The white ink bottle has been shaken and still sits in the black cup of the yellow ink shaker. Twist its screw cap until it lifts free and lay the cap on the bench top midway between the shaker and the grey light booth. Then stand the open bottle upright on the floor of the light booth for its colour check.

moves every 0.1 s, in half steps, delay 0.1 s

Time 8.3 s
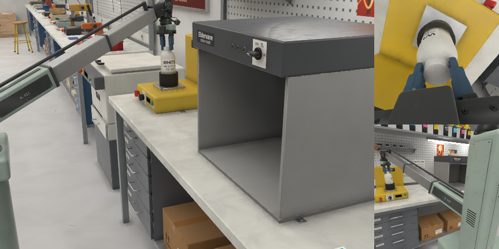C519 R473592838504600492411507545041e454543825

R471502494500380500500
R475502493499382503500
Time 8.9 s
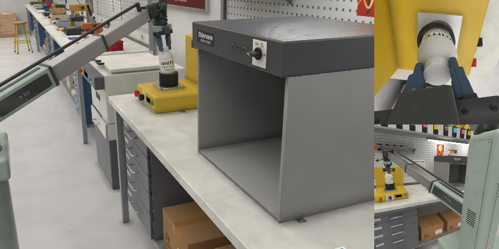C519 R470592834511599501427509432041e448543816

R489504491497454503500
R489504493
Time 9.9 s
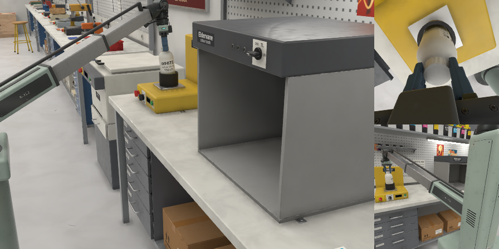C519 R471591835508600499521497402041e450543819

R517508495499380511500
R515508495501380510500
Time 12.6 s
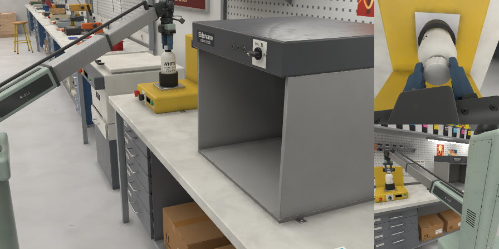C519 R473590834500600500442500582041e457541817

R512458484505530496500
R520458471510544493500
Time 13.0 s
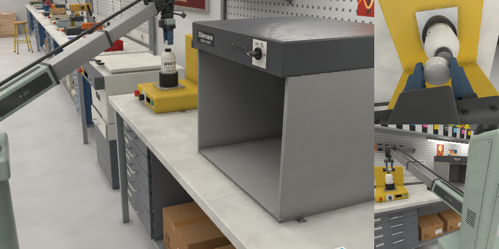C519 R476582831503600504460498592041e458534813

R543500415526584488500
R547518410529592491500
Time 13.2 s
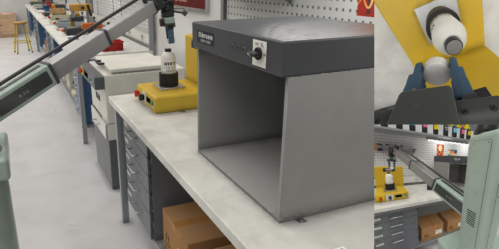C519 R479580824509599509484492598041e457532803

R550540400530596495500
R548554401527594500500
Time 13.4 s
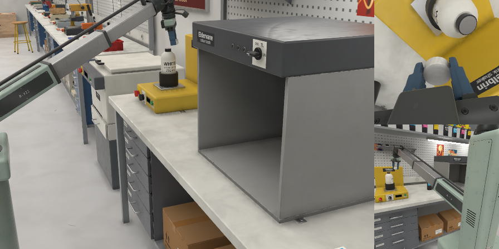C519 R484581815516597515516482597041e457535791

R551568394529596506500
R549572396528594508500
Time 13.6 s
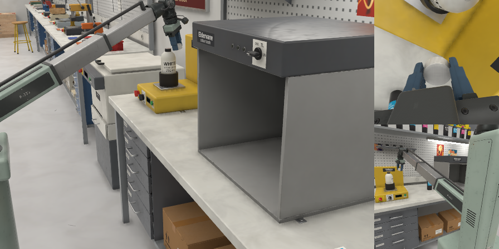C519 R489586805522596519546473585041e458541780

R547578397526592511500
R544580400525588513500
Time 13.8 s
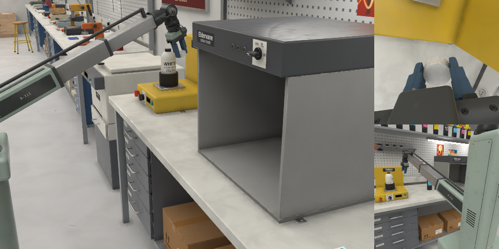C519 R494594794526594521572467561041e460549769

R542580401524588516500
R543586398522590518500
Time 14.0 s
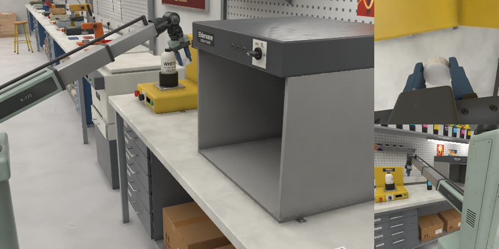C519 R499602784528594521588466533041e463556759

R542584401521588519500
R540586401519588519500
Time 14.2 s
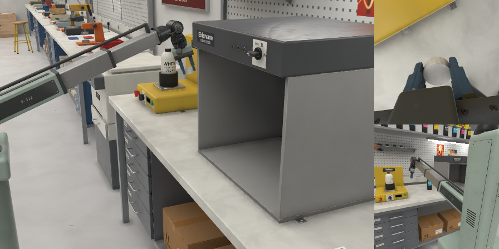C519 R503611773529594519596471500041e466564750

R540586399517590522500
R538586402515588522500
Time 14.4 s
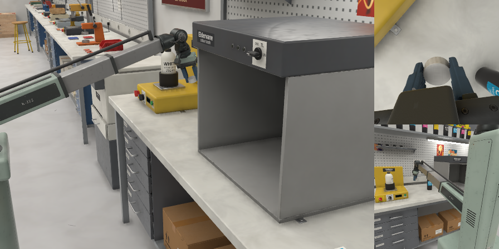C519 R507620763528595517593478469041e470572742

R540588399512590526500
R537588404508592527500
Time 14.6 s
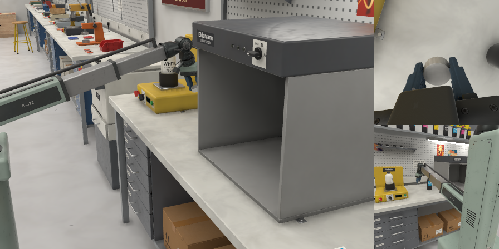C519 R511628753525596514580488441041e475579735

R534586410503590529500
R529586413501588529500
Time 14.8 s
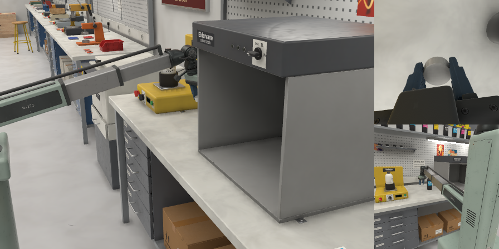C519 R515638743520597510557497418041e481587728

R525582425498578526500
R519572440495566523500
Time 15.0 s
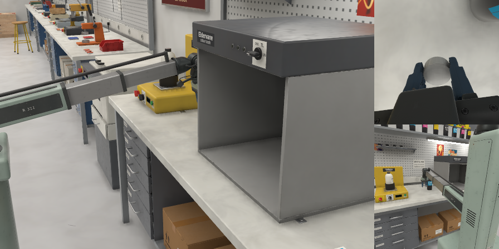C519 R519647734512599506529502404041e489594722

R513558460494546514500
R509550474497530509500
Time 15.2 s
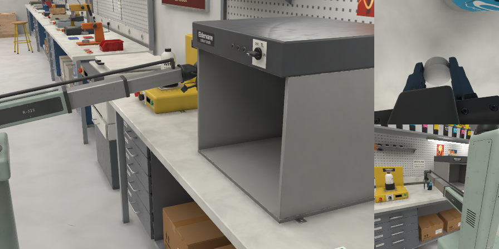C519 R521654728505600502505502400041e494600719

R501536491
R501528497499504503500
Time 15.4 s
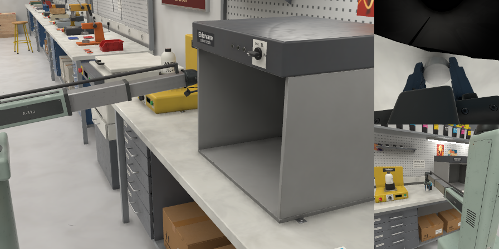C519 R522660725501600500493500400041e497605717

R500518500
R500512500
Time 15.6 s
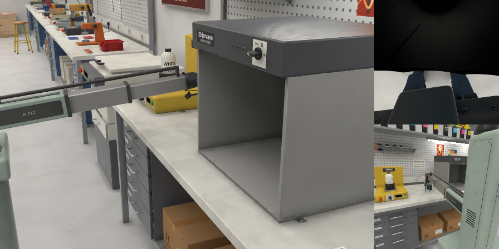C519 R522663724500600500492500400041e498607717

hold
hold
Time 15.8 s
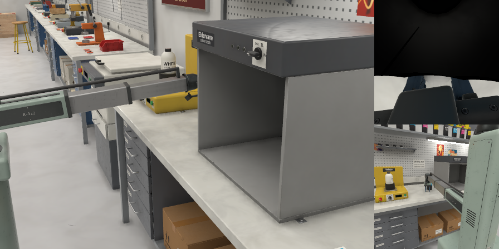C519 R522664724500600500492500400041e498608717

R501502502500500500519
R501500502
R500492500
R498484501
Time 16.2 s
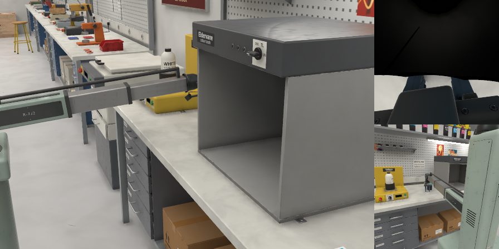C519 R522664724500600500491500400041e498608717

R499472503501498497500
R496464508504498492505
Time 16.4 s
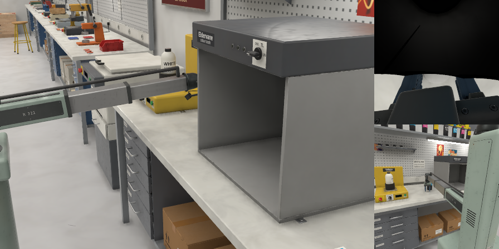C519 R522662724500600500491500400057e498607717

R492454515506496486500
R487450525510492478500
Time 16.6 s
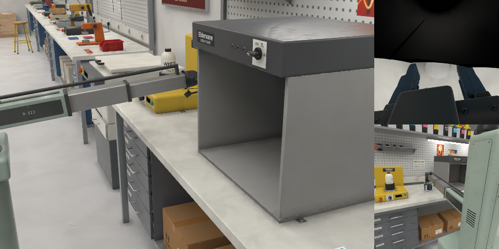C519 R521659725502600501492501400062e497604717

R484452536514488471500
R476456545516486464503
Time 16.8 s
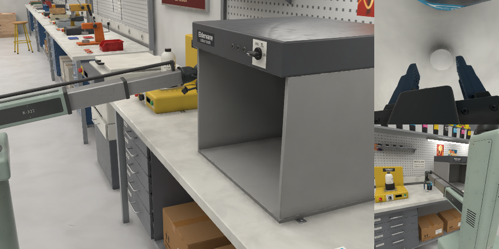C519 R520654727509599504495505400062e491600717

R469458556518484459500
R465460561518484457503
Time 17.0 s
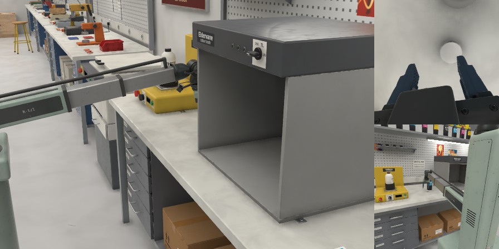C519 R518649732521597510501510401065e482597718

R456458575517480455500
R450454581515478455503
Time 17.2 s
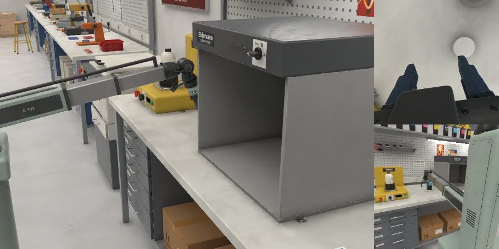C519 R514645738535592518508516402068e472596719

R443450587513478456500
R438448591511478461503
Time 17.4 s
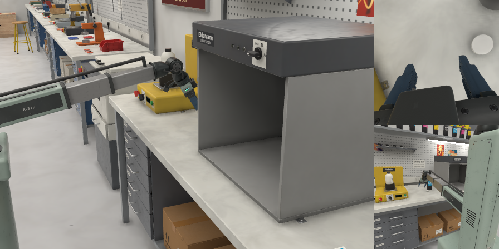C519 R509640747547584526519519404071e460596722

R429446600508476464500
R428448598505476469504
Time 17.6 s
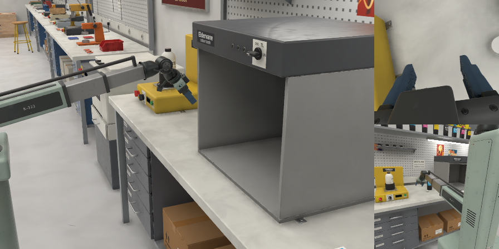C519 R503635756556576533529519406074e449596726

R426450599502476474500
R425450601502474479504
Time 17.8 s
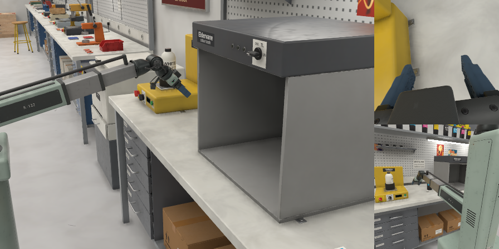C519 R496629766561568539539517410078e439595731

R427450601501474483500
R425448603499474484504
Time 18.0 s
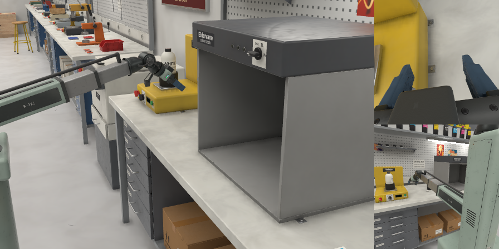C519 R488624776563563545548514413082e431593737

R429450606500474485500
R432452610500474485505
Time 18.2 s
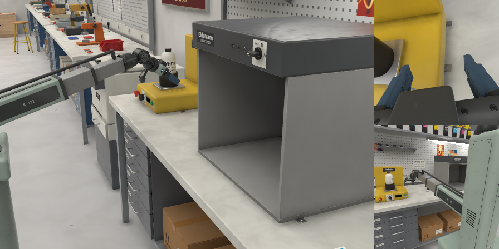C519 R480619787562560551557510418086e425590743

R439452612502474487500
R449456606502476487503
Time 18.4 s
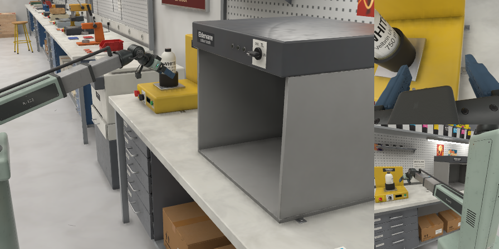C519 R473614798560557556564507424091e419587750

R460464594500478487500
R475472575501482489500
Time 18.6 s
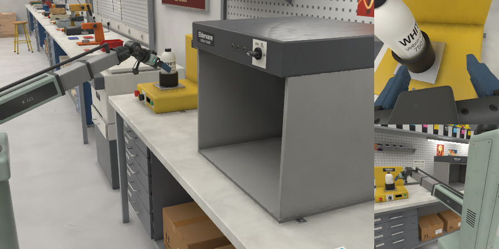C519 R467609809558554561571504430094e416585758

R484480557502488493500
R492488536503492495500
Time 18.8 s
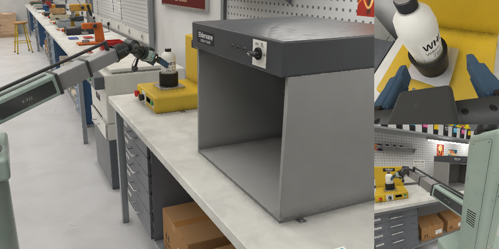C519 R464606817556551565575501434094e415583763

R497494516
R499498504
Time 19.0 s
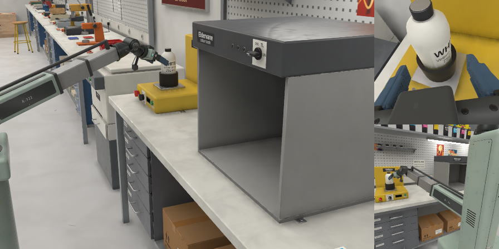C519 R464605821555550567577500436094e415582766

hold
hold
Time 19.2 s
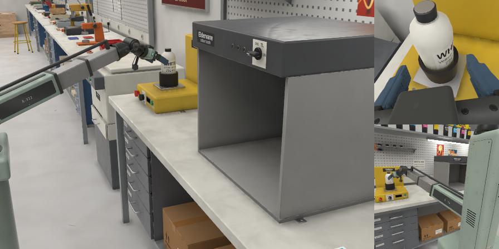C519 R463605822555549567578500437094e415582766

R506502506
R514506517
R525510532
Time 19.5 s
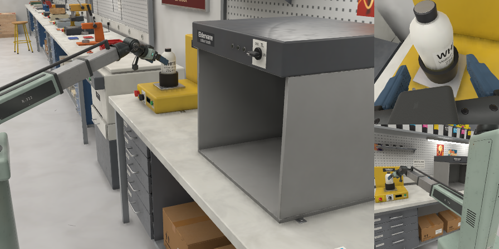C519 R464605822555549567578500437094e415583767

R533514544
R540516553498500501500
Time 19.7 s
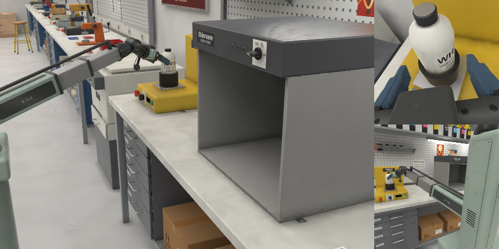C519 R466606825555549568578500437094e417583769

R540514553
R537510545
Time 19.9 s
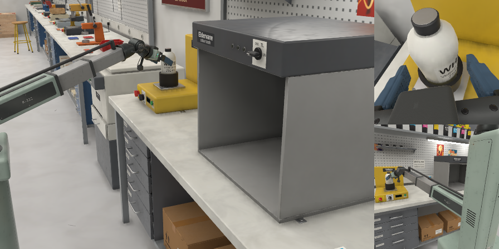C519 R470607830555550567578500437094e421584775

R527508533
R517506522
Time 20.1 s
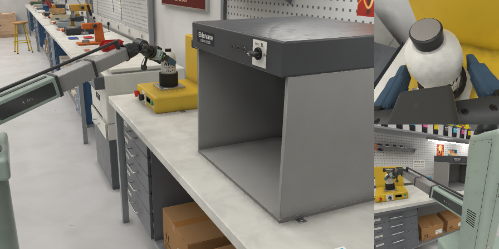C519 R474608835555550567578500437094e425585780

R511502513
hold
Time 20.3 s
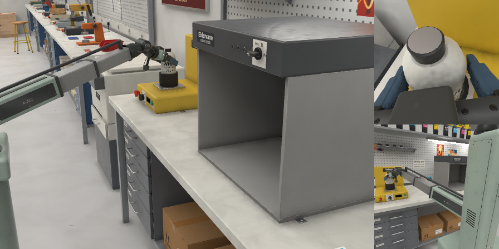C519 R476609838555550567578500437094e427586782

R501500502500500500460
R498502501500500500460
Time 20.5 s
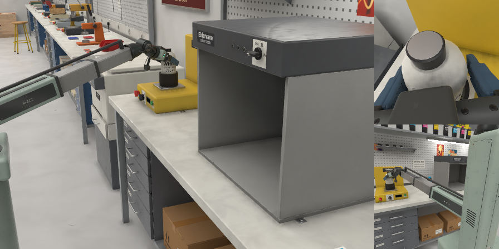C519 R477609839555550567578500437094e428586783

R500502500500500500460
hold
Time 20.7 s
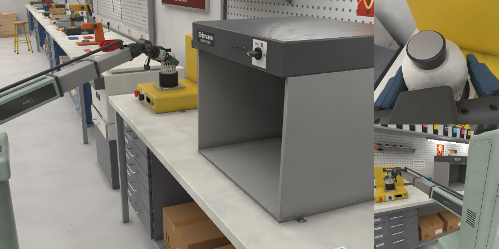C519 R476609839555550567578500437094e428586783

R500500500500500500460
R500500500500500500490
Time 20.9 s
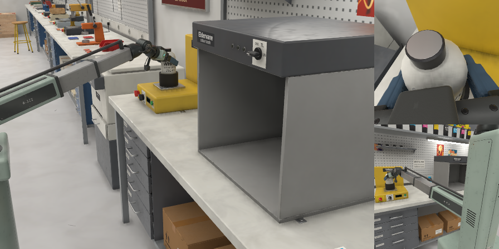C519 R477609839555550567578500437084e428586783

R500498500500500500490
R500494500500500500490
R500486500
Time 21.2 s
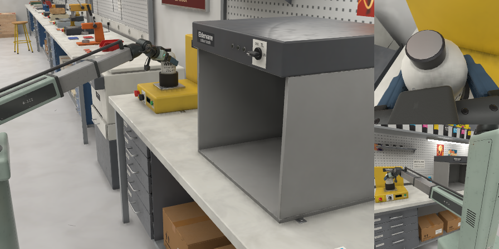C519 R477609839555550567578500437084e428586783

R500472500
R499458498
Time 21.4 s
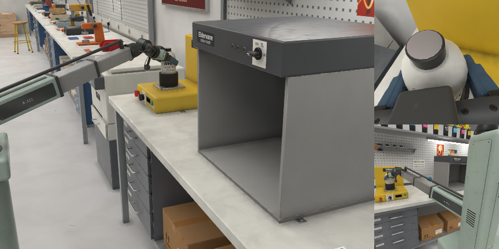C519 R477608839555550567578500437084e428585783

R497442499
R497434499
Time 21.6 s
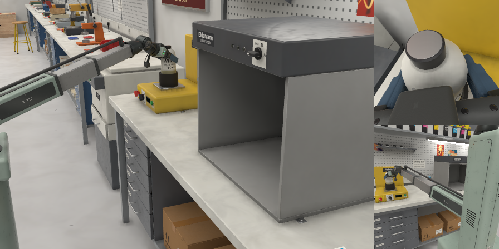C519 R477604839555551567578500437084e428582783

R497430499
R500436500
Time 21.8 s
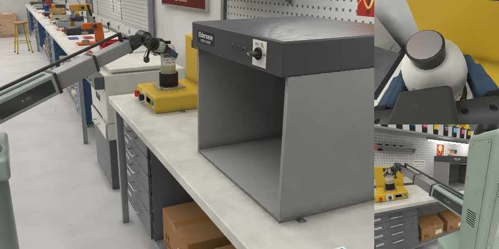C519 R476597839555551567578500437084e428576783

R500442500
R500454500
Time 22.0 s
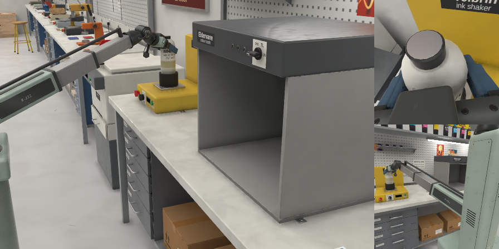C519 R476591839555551567578500437084e428571783

R499464498
R499478498
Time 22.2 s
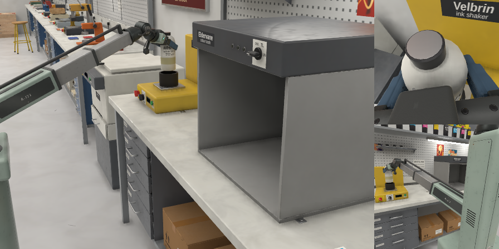C519 R476587839555550567578500437084e428567783

R500488500
hold
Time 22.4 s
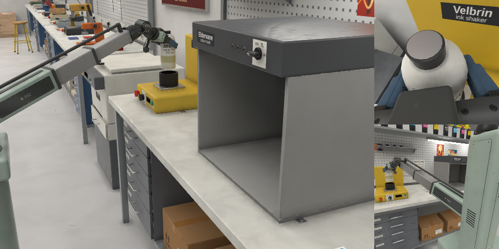C519 R476586839555550567578500437084e428565783

hold
R499496498
R499496496
R500494487
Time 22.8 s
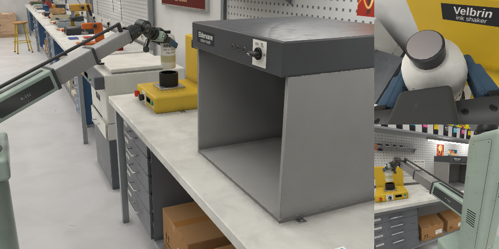C519 R476586839555550567578500437084e428564784

R499490475
R500484452502502499500
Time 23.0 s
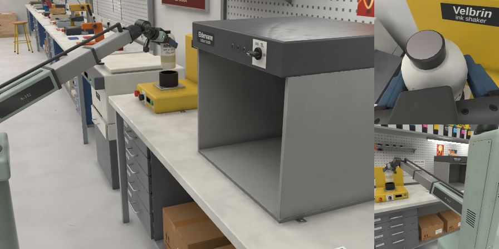C519 R476585838555550567578500437084e428564783

R499478429502504499500
R500474401500506500500
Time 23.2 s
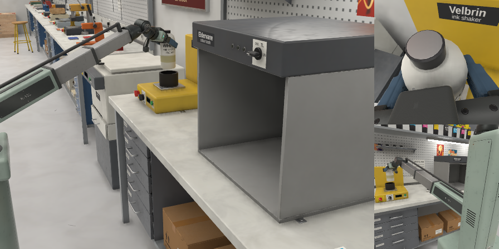C519 R476584834555550567577500437084e428564779

R499474383500508500500
R502478365500508500500
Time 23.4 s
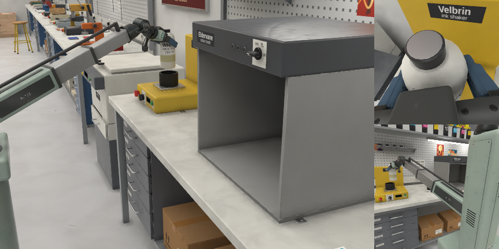C519 R477582825556550566576500435084e427562771

R501480357500508500500
R502484353500510500500
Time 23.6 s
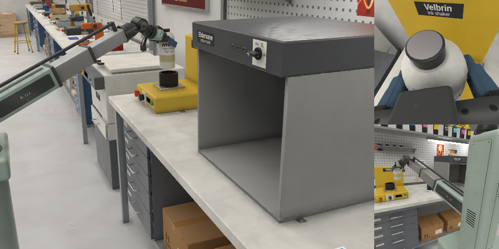C519 R477580812558550564574500433084e426560760

R502490355501510497500
R503496356501510497500
